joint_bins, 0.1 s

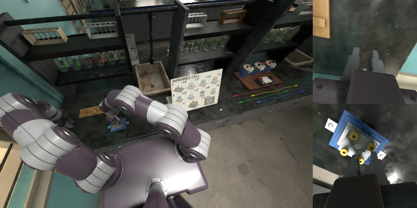R joints -50 47 25 67 0 41 6, 374 180 67, 0 0 -100, 70 -72 0, 25. L joints 40 37 27 75 0 43 -129, 409 487 112, -1 -1 -100, -100 -2 1, 24. Torso joints 804. Base. Camera 10 -13 786, 52 -13 -84, -24 -97 0

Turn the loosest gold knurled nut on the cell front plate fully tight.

129 130 127 126 127 129 86 68 128 128 128 128 128 128 128 65 128 128 128 128
